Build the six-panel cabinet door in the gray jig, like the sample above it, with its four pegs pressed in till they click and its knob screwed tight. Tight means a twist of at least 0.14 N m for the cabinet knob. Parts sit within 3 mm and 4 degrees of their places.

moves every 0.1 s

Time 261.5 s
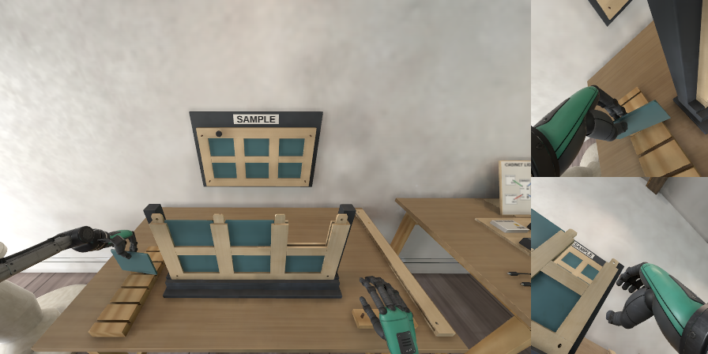C529 R570634321488526596491404525051t515513625i521580625m504580625r487580622l473582609e588603198 L372651365499600499496499400002t514463625i524447626m506445625r490460557l479459552e384567264 E500528

L513462469
L515461465499501498500
L516460464499501497500t503490497r500498499
L517459466
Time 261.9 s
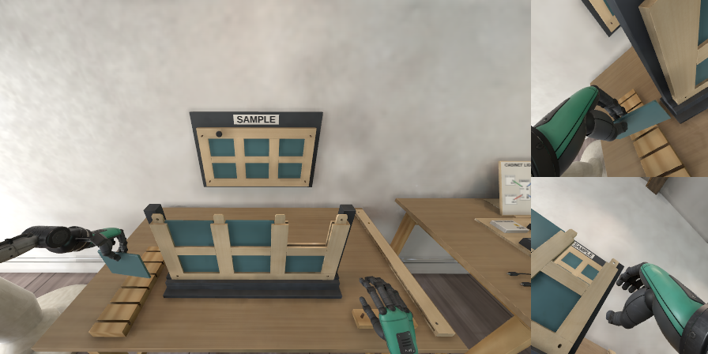C529 R570635321488526596491404525051t515513625i521580625m504580625r487580622l473582609e588603199 L379632349502600499495500400002t514463625i524447626m506445625r490458556l478458551e374554246 E500528

L520460468499500498500
L523460471499500498500
L529461475499500498500
L534463480
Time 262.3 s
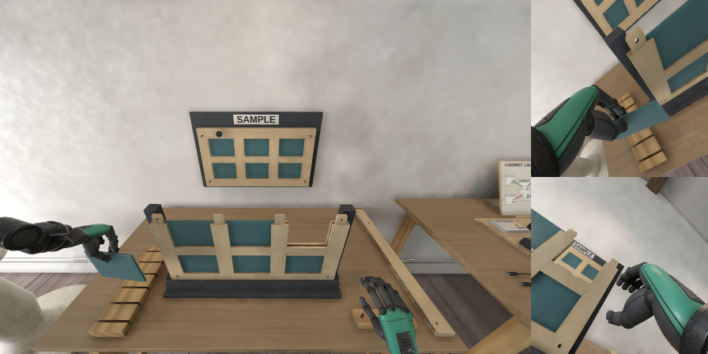C529 R570635321488526596491404525051t515513625i521580625m504580625r487580622l473582609e588603199 L389615336504600499496500400002t515463625i524447626m506445625r490457556l478458551e372544232 E500528

L539465484498500499500
L542466488
L544468492
L545470495499500499500
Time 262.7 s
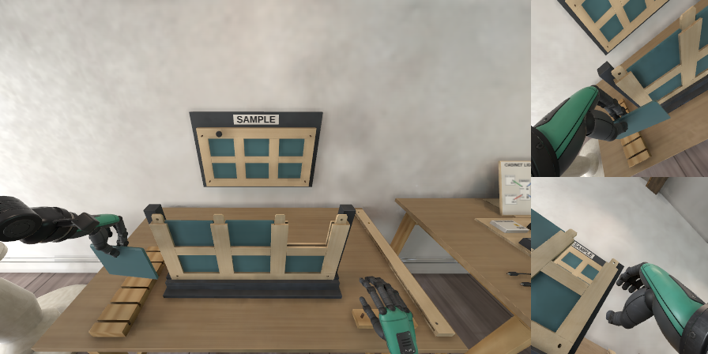C529 R570635321488526596491404525051t515513625i521580625m504580625r487580622l473582609e588603199 L407601330504600498496498400002t515463625i524447626m506445625r490457556l478458551e372541228 E500528

L547472498498499499500
L549473500
L549475502499500501500
L550477504499500501500
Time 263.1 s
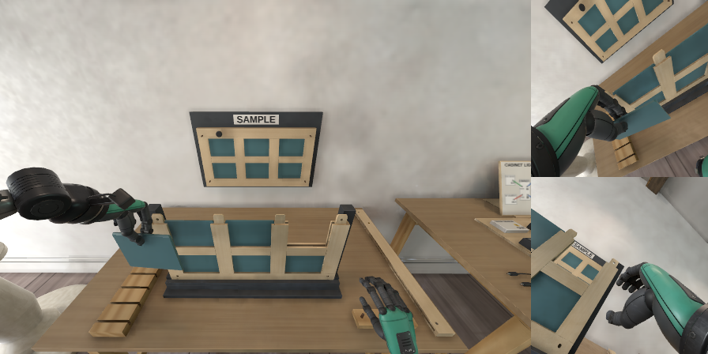C529 R570635321488526596491404525051t515513625i521580625m504580625r487580622l473582609e588603199 L427589330504600497497497400002t515463625i524447626m506445625r490457556l478458551e373545239 E500528

L550478505e510513547
L550478505499499501500e515509551
L550479506t504490497i498508497e521507554
L551480507e525505553
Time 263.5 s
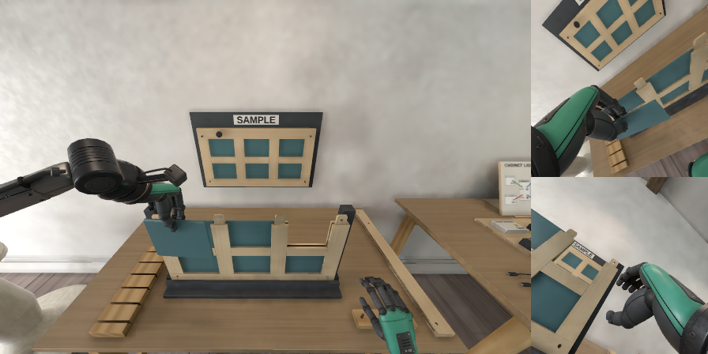C529 R570635321488526596491404525051t515513625i521580625m504580625r487580622l473582609e588603199 L449580332503600496498496400002t515463625i524447626m506445625r490457556l478458551e379550261 E500528

L551481508499500501500e531503553
L551481509e537498551
L552482510
L551484510
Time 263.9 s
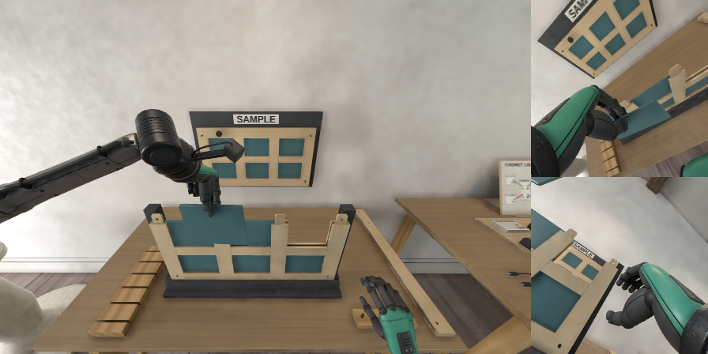C529 R570634321488526596491404525051t515513625i521580625m504580625r487580622l473582609e588603198 L472572336502600495499495400002t515463625i525447626m506445625r490457556l478458551e394549282 E500528

L551484511
L551486512501500501500
L551488514
L551489515e547487521
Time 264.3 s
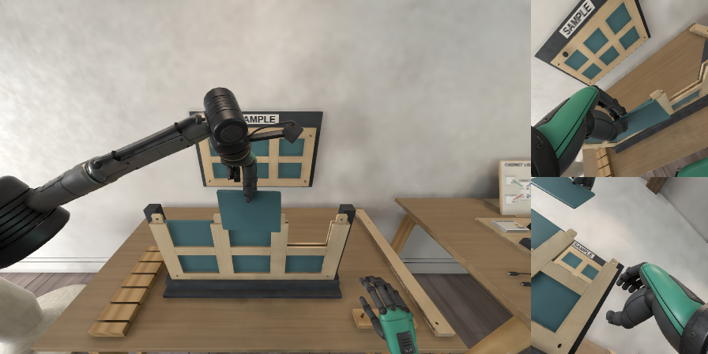C529 R570634321488526596491404525051t515513625i521580625m504580625r487580622l473582609e588603199 L491566340501600495499495400002t515463625i525447626m506445625r490457556l478458551e415545297 E500528

L551491517502501500500e546487516
L550493519503501500500e547487512
L550494520503501500500
L549495520
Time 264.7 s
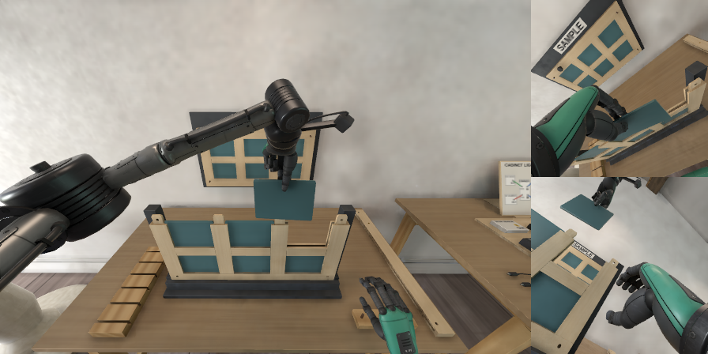C529 R570635321488526596491404525051t515513625i521580625m504580625r487580622l473582609e588603199 L516563349500600497498497400002t515463625i525447626m506445625r490457556l478458551e437540302 E500528

L547497519502502499500m500502499
L542498518503502499500
L531505513e531492497
L520511509e518491497
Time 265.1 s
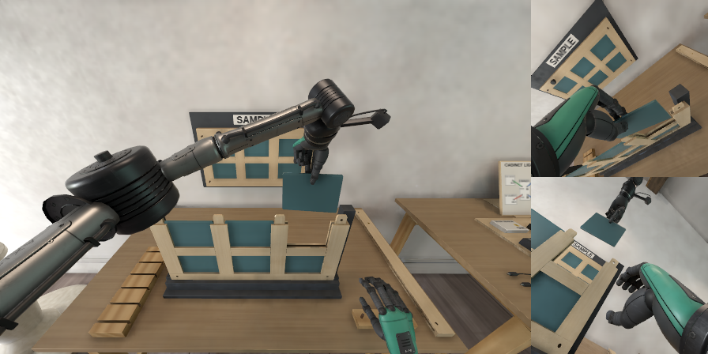C529 R570635321488526596491404525051t515513625i521580625m504580625r487580622l473582609e587603199 L534563356500600499496499400002t515463625i525447626m506445625r490457556l478458551e455536302 E500528

L509512506e505494498
L502509503e500499500
L499505501e496498500
L499502500501500500500e498495500
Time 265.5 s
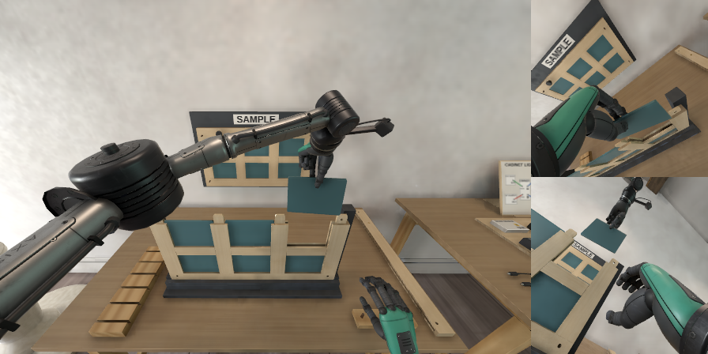C529 R570634321488526596491404525051t515513625i521580625m504580625r487580622l473582609e588603199 L537567358500600500496500400002t515463625i525447626m506445625r490457556l478458551e457534301 E500528

hold
hold
L500499500501496500500e504493499
L501500500502492501500e507487496
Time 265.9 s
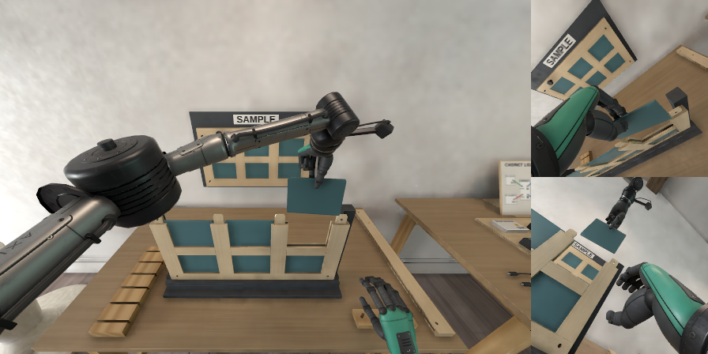C529 R570635321488526596491404525051t515513625i521580625m504580625r487580622l473582609e588603199 L537567358500600500497500400002t515463625i525447626m506445625r490457556l478458551e457532301 E500528

L502500500502491502500
L501499500502491502500
L501498500501494501500
hold
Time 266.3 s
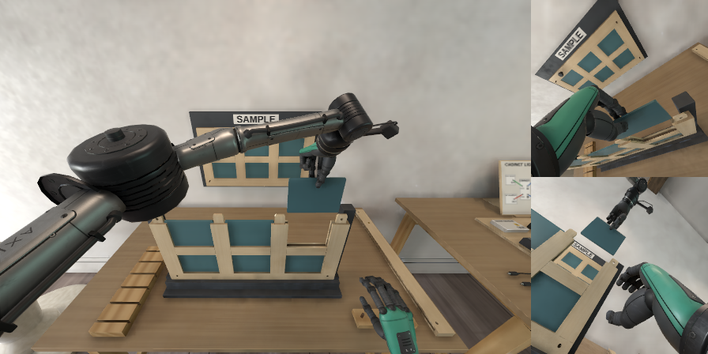C529 R570634321488526596491404525051t515513625i521580625m504580625r487580622l473582609e588603199 L537567358497600503510504401002t515463625i525447626m506445625r490457556l478458551e461530300 E500528

hold
hold
hold
L500504500500500501500
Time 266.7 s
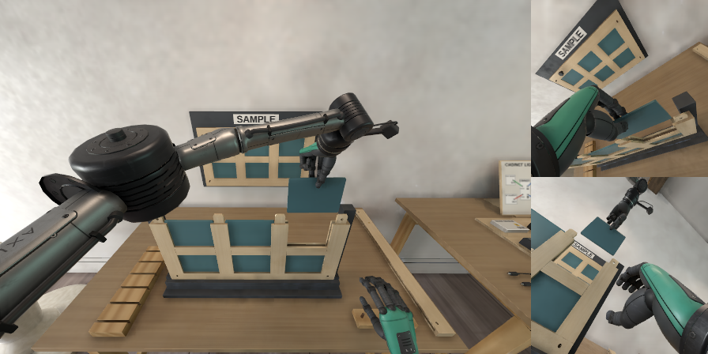C529 R570634321488526596491404525051t515513625i521580625m504580625r487580622l473582609e588603198 L538567358497600503510503401002t515463625i525447626m506445625r490457556l478458551e462530300 E500528

L500509501
L500516501499500501500
L499519501
L499517500
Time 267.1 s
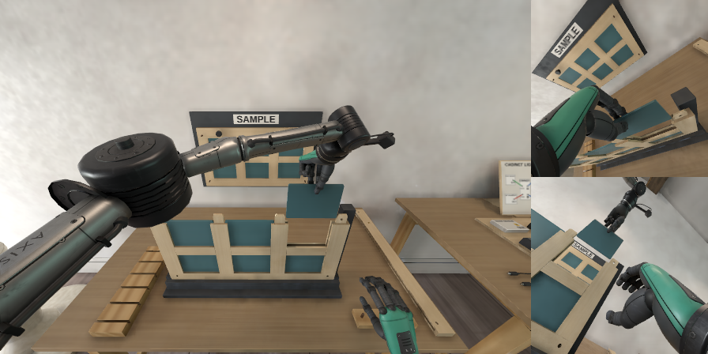C529 R570634321488526596491404525051t515513625i521580625m504580625r487580622l473582609e588603199 L537573358496600502510502401002t515463625i525447626m506445625r490457556l478458551e462533300 E500528

L499513500
L500511499
L500509499
L500506500
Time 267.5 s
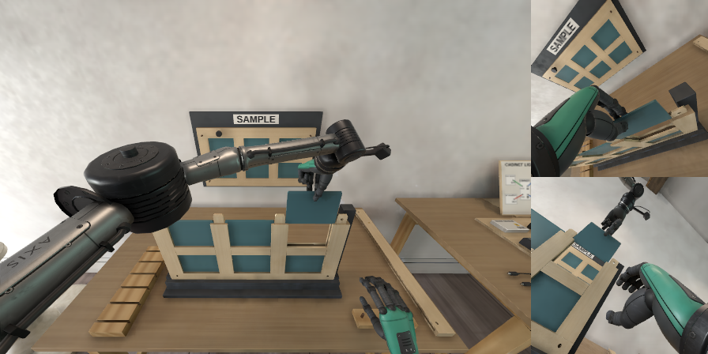C529 R570634321488526596491404525051t515513625i521580625m504580625r487580622l473582609e588603199 L537579358496600502510503401002t515463625i525447626m506445625r490457556l478458551e461535301 E500528

L500503501
L500501500
hold
hold
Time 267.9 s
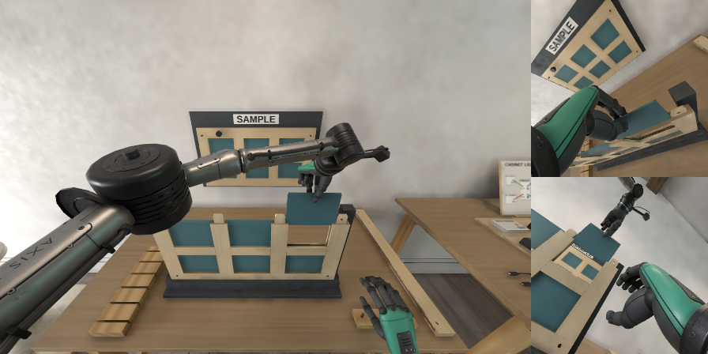C529 R570634321488526596491404525051t515513625i521580625m504580625r487580622l473582609e588603198 L537580358496600502510503401002t515463625i525447626m506445625r490457556l478458551e461536301 E500528

hold
L500509500
L500520500500499500500e498506500
L500530500
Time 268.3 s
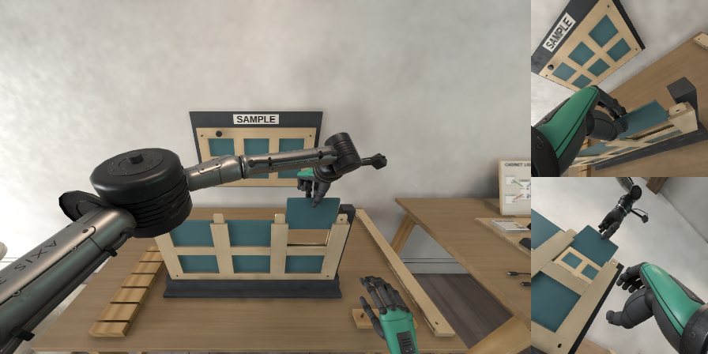C529 R570634321488526596491404525051t515513625i521580625m504580625r487580622l473582609e588603199 L537586358496600502511503401002t515463625i525447626m506445625r490457556l478458551e461537301 E500528

L500534500
L500535500e500524501
L500531500e499524500
L500524499
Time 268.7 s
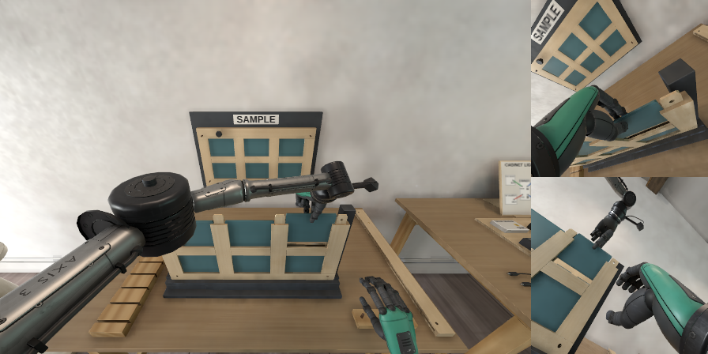C529 R570635321488526596491404525051t515513625i521580625m504580625r487580622l473582609e588603199 L537601358496600502511502401002t515463625i525447626m506445625r490457556l478458551e461547301 E500528

L500516499501500500500
L500512500
L500510500e499511499
L500507500e499511499
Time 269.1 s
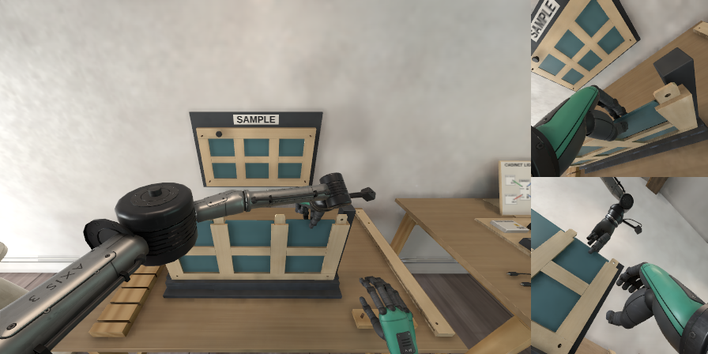C529 R570635321488526596491404525051t515513625i521580625m504580625r487580622l473582609e588603199 L537606358496600503511503401002t515463625i525447626m506445625r490457556l478458551e462551301 E500528

L499505500e498509499
hold
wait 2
Lt503493498i498506498
Lt501498500i499502500m500501500
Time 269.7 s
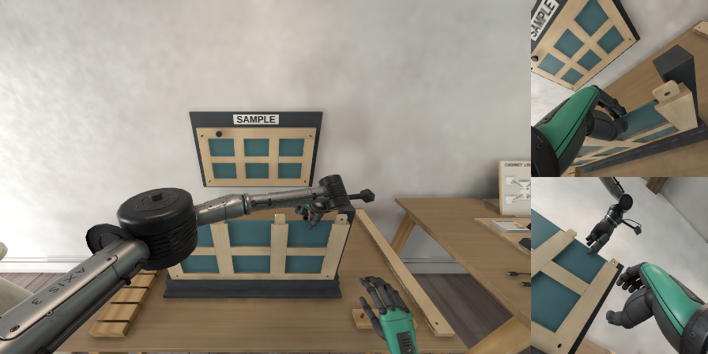C529 R570635321488526596491404525051t515513625i521580625m504580625r487580622l473582609e588603199 L537606358496600503511503401002t515463625i525447626m506445625r490457556l478458551e461553301 E500528

Lt500501500i500499500m500499500
Lt500501500i500499500m500498500
Lt500502500i501496500m500498500
Lt500502500i500497500m500497500
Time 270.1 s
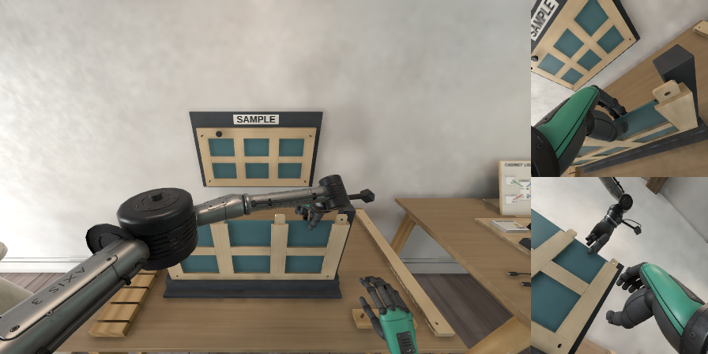C529 R570635321488526596491404525051t515513625i521580625m504580625r487580622l473582609e588603199 L537606358496600503511503401006t515465625i525445626m506443625r490457556l478458551e461553301 E500528

Lt500505500i500493500m500494500r500501501l500501501
Li499492499r500501502
Lt500502499i499494499r500502506l500501504
Lr500501504l500501504
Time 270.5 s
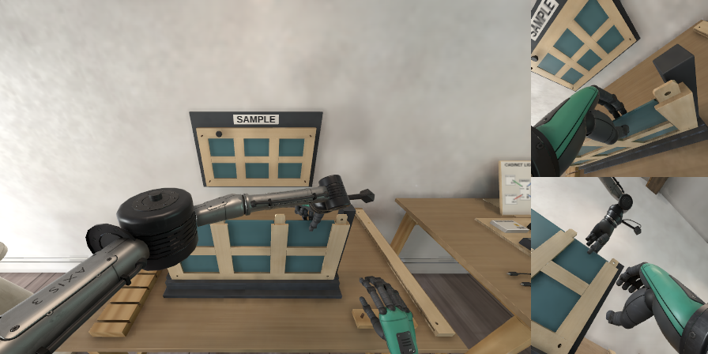C529 R570635321488526596491404525051t515513625i521580625m504580625r487580622l473582609e588603199 L537607358496600503511503401017t515470625i524438626m506437625r490458557l478459552e461553301 E500528

R502498500t500497499i500503500m500503500r500503500l500503500 L500498500l501501506
R510492498498503503500t500492499i500508500m500509500r500509500l500506500 L500491500r500502503
R520484495497505507500t500490500i500511500m500511500r500511500l500507499 L500482500r500502503l501501504
R531476492495508510500 L495472501501500500500r500501503l500500502
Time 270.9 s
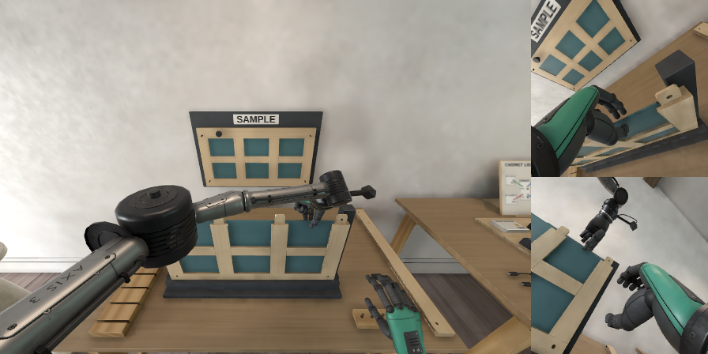C529 R575631320490528596497404528066t515507624i521587625m504587625r487588622l473588609e588601195 L537603358496600503511503401017t515469624i524437625m506437625r490461563l479461558e461551301 E500528

R536471491494509512500l500503499 L490464502503501500500l500500501
R529476492495507510500 L481459506505501500500r500499501e477480504
R519484495497505506500 L472459508507502500500r500499501e469478504
R509492498499503503500 L463465510508503499500r500499501
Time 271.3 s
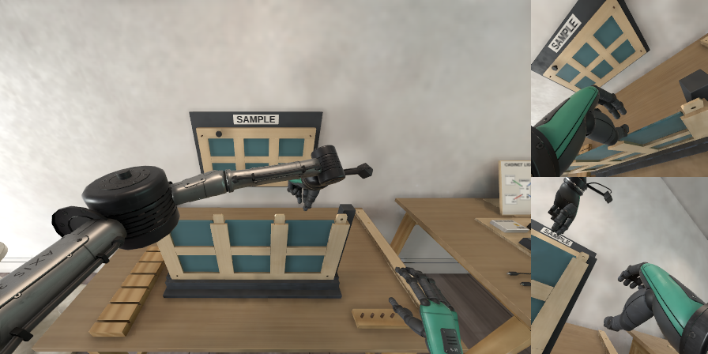C529 R587622317495534594514407535073t515503624i521591625m504591625r487592622l473591608e587596187 L529586361496599511509511401017t515469624i524437625m506437625r490460565l479461559e452544303 E500528

L456473512508505499500
L450485512506505499500r500500501
L448491511504505499500
L448494511502504499500e451500489
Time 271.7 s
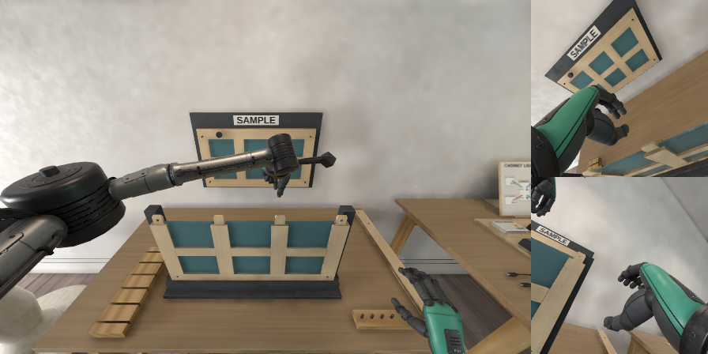C529 R588622317496534594515407534073t515503624i521591625m504591625r487592622l473591608e587596187 L509579366499598521502521402017t515469624i524437625m506437625r490460566l479461559e429543301 E500528

L448494512501503499500e455497486
L448493512501502500500
L448492511501502500500
L448495511501502500500
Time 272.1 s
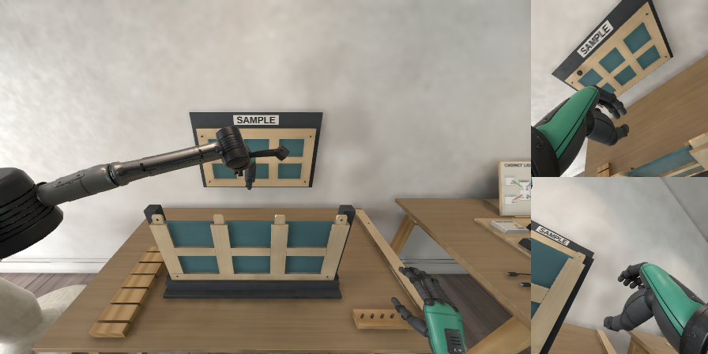C529 R588622317496534594515407534073t515503624i521591625m504591625r487592622l473591608e587596187 L486575372501597523499523403017t515469624i524437625m506437625r490460566l479461559e410542294 E500528

L448494512501502500500
L448493512500502500500e469498478
L448493511500502501500
L448493511501502501500
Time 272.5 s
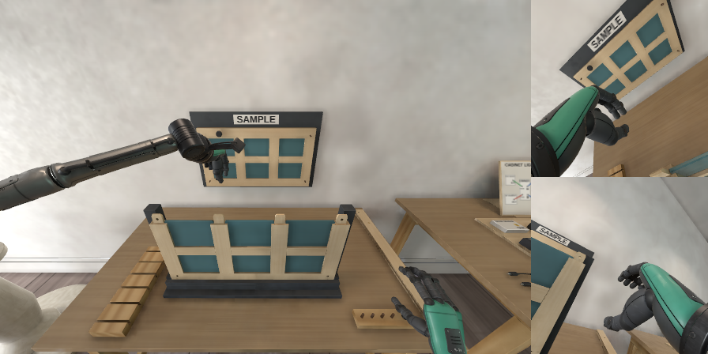C529 R588621317496534594515407534073t515503624i521591625m504591625r487592622l473591608e587596187 L463572377501597523495523403017t515469624i524437625m506437625r490460566l479461559e397542285 E500528

L448493512501502500500
L448494512500502500500
L450494511e486497485
L462495508500501500500
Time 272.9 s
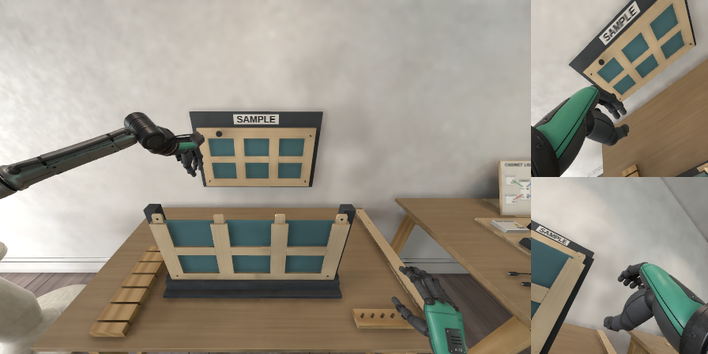C529 R588621317496534594515407534073t515503624i521591625m504591625r487592622l473591608e587596187 L441569382501597524493524403017t515469624i524437625m506437625r490460566l479461559e390542278 E500528

L477497505
L490498503
L497499501
hold
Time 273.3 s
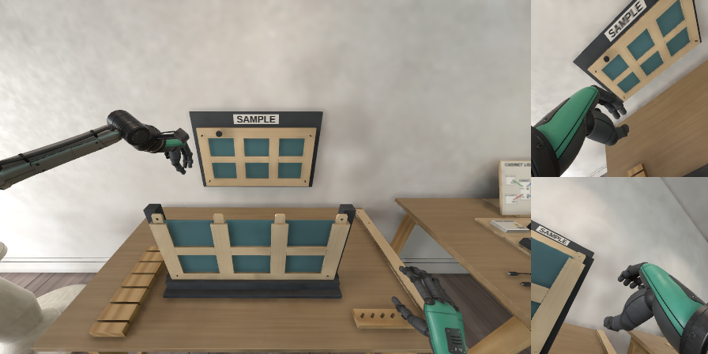C529 R588621317496534594515407534073t515503624i521591625m504591625r487592622l473591608e587596187 L434569384502597524492524403017t515469624i524437625m506437625r490460566l479461559e388542276 E500528

hold
R500500500
R500503500 L500504500e500509500
R500510500e494512500 L500510500e501523502
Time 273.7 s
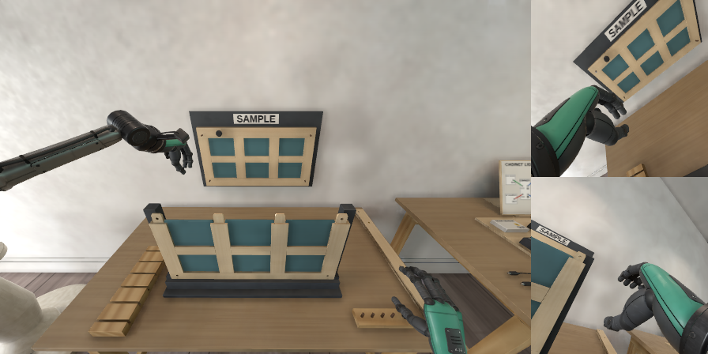C529 R588621316496534594515407534073t515503624i521591625m504591625r487592622l473591608e587595187 L434569383501597524492524403017t515469624i524437625m506437625r490460566l479461559e388542276 E500528

R500517500e492520499 L501518500e501534504
R500522500e493524500 L500523501e502538504
R500526500e495525501 L500528501e501539503
R500526500e496524502 L500527501e501537503
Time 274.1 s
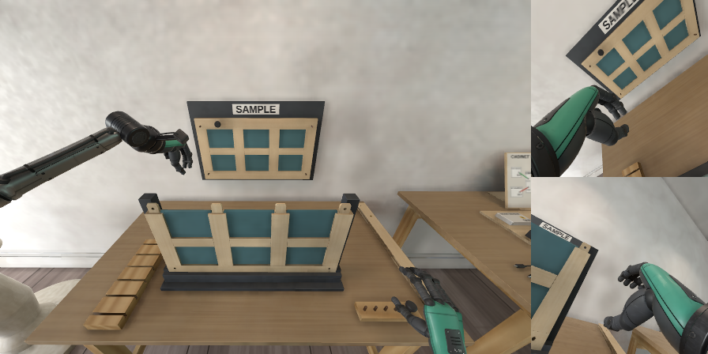C530 R588622315496534594515407534073t515503624i521591625m504591625r487592622l473591608e584595185 L435571382502597524492524403017t515469624i524437625m506437625r490460566l479461559e389548275 E500528

R500523500e496522501 L501523500e501533503
R500520500e497520500 L501520500e501529503
R500519500e498519500 L500518500e501528503
R500519500e497519500 L500519500e501528503
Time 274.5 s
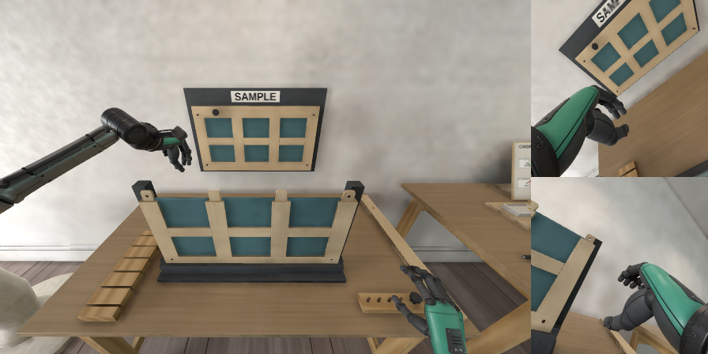C531 R588622312496534594515407534073t515503624i521591625m504591625r487592622l473591608e582595183 L435570379502597524492524403017t515469624i524437625m506437625r490460566l479461559e389552274 E500528

R500519500e497519500 L500519500e501527503
R500519500e497519500 L500520500e501528503
R500519500e497519500 L500519500e501529504
R500519500e497519500 L500519500e501530504
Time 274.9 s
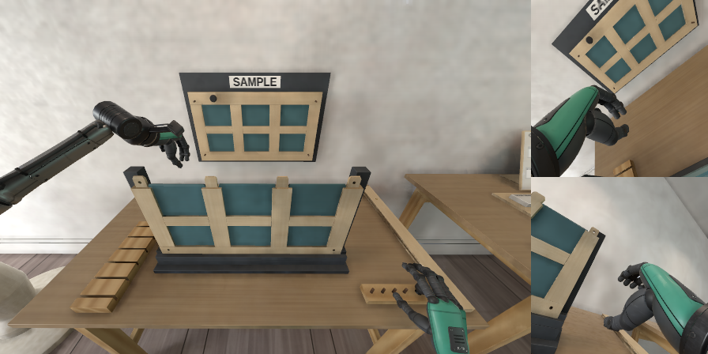C533 R588621309496534594515407534073t515503624i521591625m504591625r487592622l473591608e581593180 L435569376502597524492524403017t515469624i524437625m506437625r490460566l479461559e389555272 E500528

R500518500e497519500 L500517499e502531505
R500514500e496518499 L500513499e503530506
R500507500e496512499 L500506499e504523506
Le503511503
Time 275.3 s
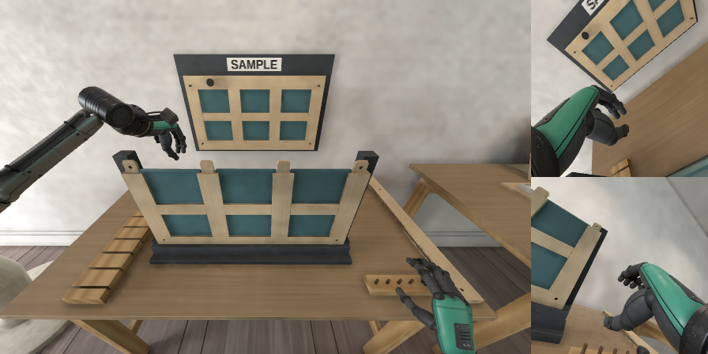C534 R588617305496534594515407534073t515503624i521591625m504591625r487592622l473591608e579592176 L435565373502597524492524403017t515469624i524437625m506437625r490460566l479461559e390559271 E500528

hold
hold
L501501500500500501500
hold
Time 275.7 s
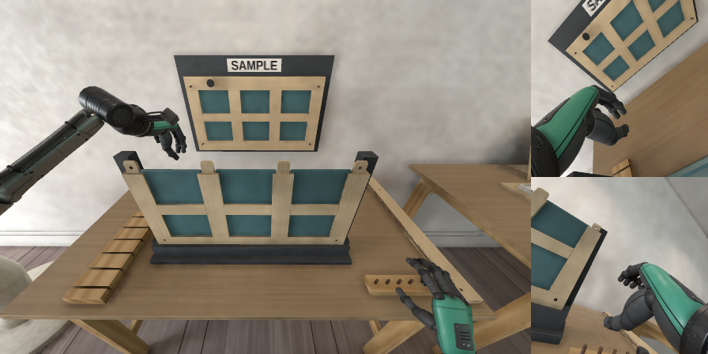C534 R588617306496534594515407534073t515503624i521591625m504591625r487592622l473591608e579592177 L435565373501597524492524403017t515469624i524437625m506437625r490460566l479461559e391560272 E500528

B501497500
L500501500 B504489500
B509476500
B514464500
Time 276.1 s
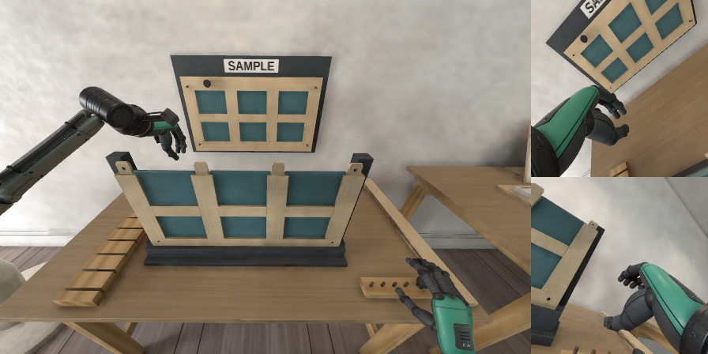C534 R589617306496534594514407534073t515503624i521591625m504591625r487592622l473591608e579592177 L435565373502597524492524403017t515469624i524437625m506437625r490460566l479461559e391560272 E500528

B518455501
B521448501
B522444500
R500500500 B522445500
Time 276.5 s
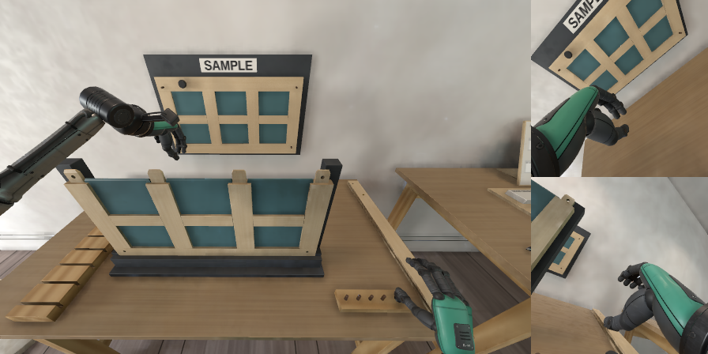C534 R588617306496534594515407534073t515503624i521591625m504591625r487592622l473591608e576592175 L435565373501597524492524403017t515469624i524437625m506437625r490460566l479461559e388560271 E500528

B521449501
B518456501
B513465500
B509477500
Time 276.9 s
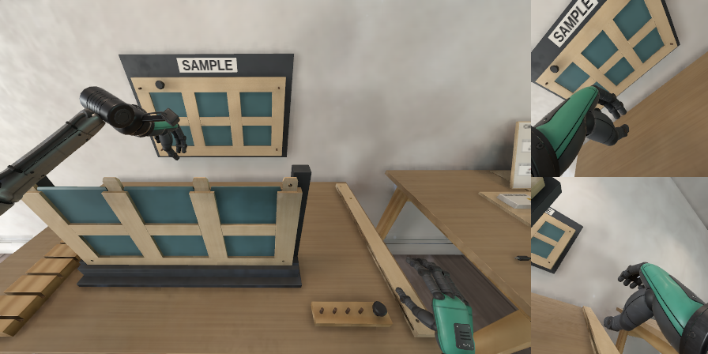C534 R588618305496534594515407534073t515503624i521591625m504591625r487592622l473591608e577592175 L435565373500597524492524403017t515469624i524437625m506437625r490460566l479461559e388560271 E500528

hold
hold
hold
hold
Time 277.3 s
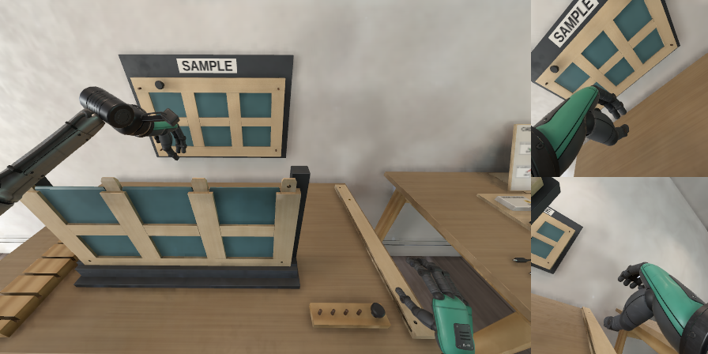C534 R588617306496534594514407534073t515503624i521591625m504591625r487592622l473591608e580592177 L435565373501597524492524403017t515469624i524437625m506437625r490460566l479461559e392560272 E500528

hold
hold
hold
hold
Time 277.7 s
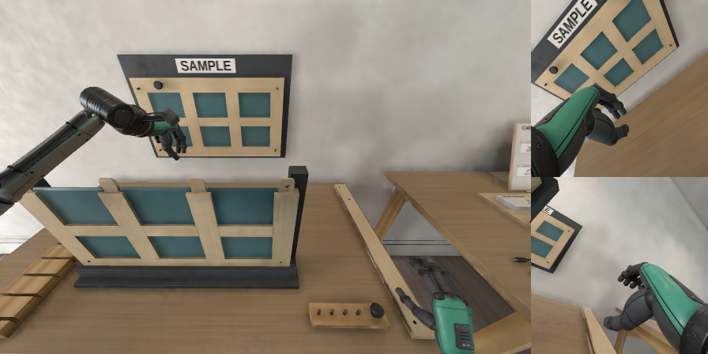C534 R588617306496534594515407534073t515503624i521591625m504591625r487592622l473591608e579592176 L435565373501597524492524403017t515469624i524437625m506437625r490460566l479461559e391560272 E500528

R507490505497500502500
R517480512494500505500
R526471519490500507500
R531464524488501509500
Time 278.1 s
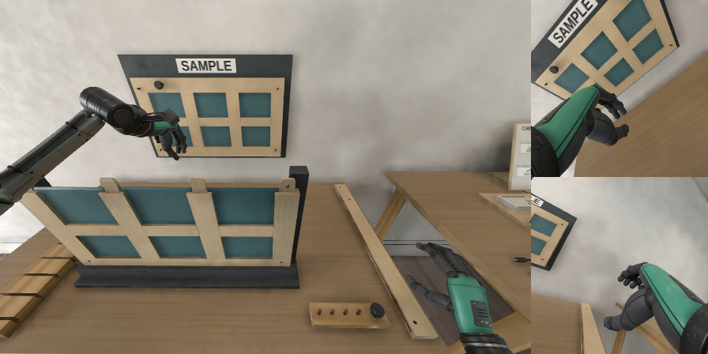C534 R596608312493544590522413544073t515503624i521591625m504591625r487592622l473591608e584591177 L435565373501597524492524403017t515469624i524437625m506437625r490460566l479461559e391560272 E500528

R532461526486503510500
R530463526485505511500
R525469524485507512500
R520475522485509512500
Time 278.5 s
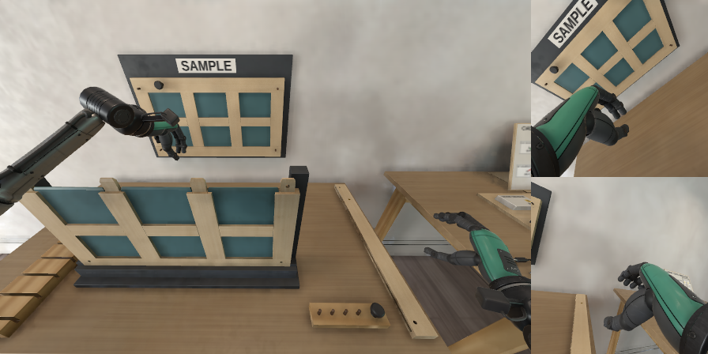C534 R608595323490561578540430560073t515503624i521591625m504591625r487592622l473591608e590595187 L435565373501597524492524403017t515469624i524437625m506437625r490460566l479461559e391560272 E500528

R514482520485511511500
R509488518485513512500
R502495516484517513500
R496502514483521513500
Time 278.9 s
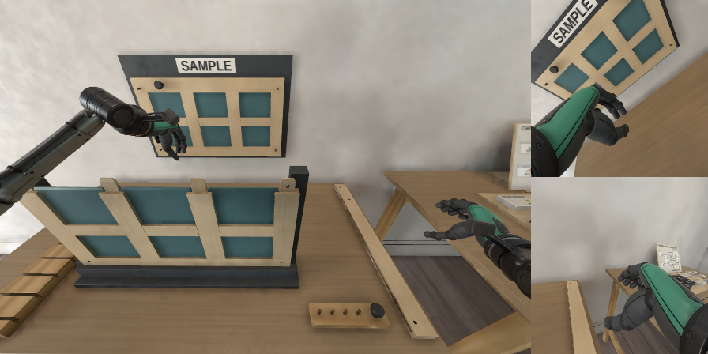C534 R611591330493576564565455561073t515503624i521591625m504591625r487592622l473591608e586608208 L435565373501597524492524403017t515469624i524437625m506437625r490460566l479461559e391560272 E500528

R489510511482523512500e491512553
R484516509482524512500
R481522509482525511500
R480526511481525511500
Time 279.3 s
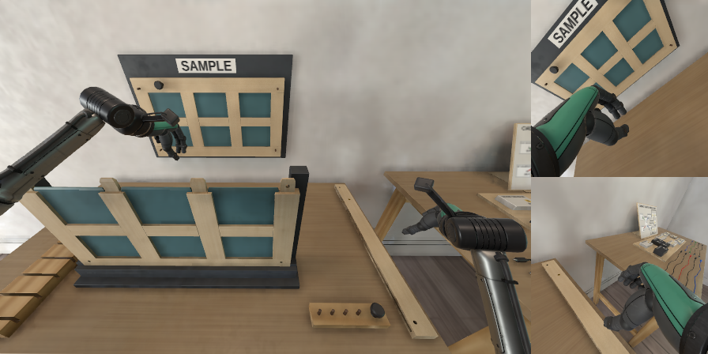C534 R605600333497590544590483540073t515503624i521591625m504591625r487592622l473591608e580612230 L435565373501597524492524403017t515469624i524437625m506437625r490460566l479461559e391560272 E500528

R480530517481524510500
R483533524481523509500
R488536531482519509500
R493537538483515508500
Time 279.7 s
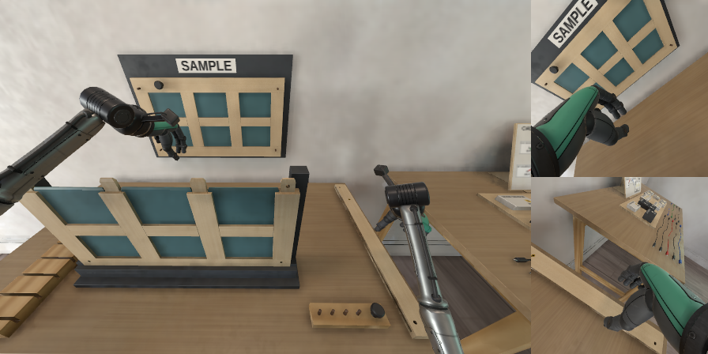C534 R599615344494598520599504510073t515503624i521591625m504591625r487592622l473591608e572609253 L435565373501597524492524403017t515469624i524437625m506437625r490460566l479461559e391560272 E500528

R500535541486510505500
R505531542489505503500
R507529540492502502500
R507528536494501502500
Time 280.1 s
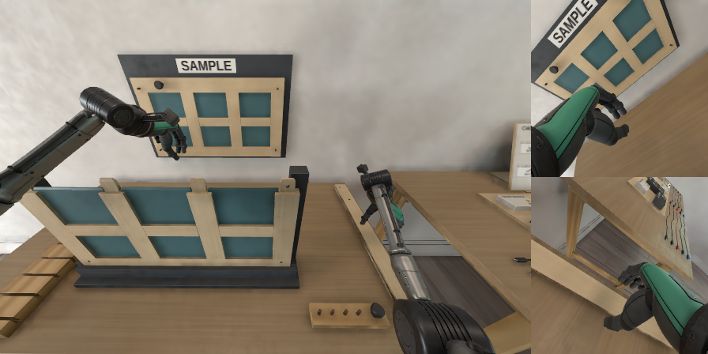C534 R601629361490599504600510501073t515503624i521591625m504591625r487592622l473591608e569597273 L435565373501597524492524403017t515469624i524437625m506437625r490460566l479461559e391560272 E500528

R505529527496501501500
R504528519497501501500
R503523510
R501515503
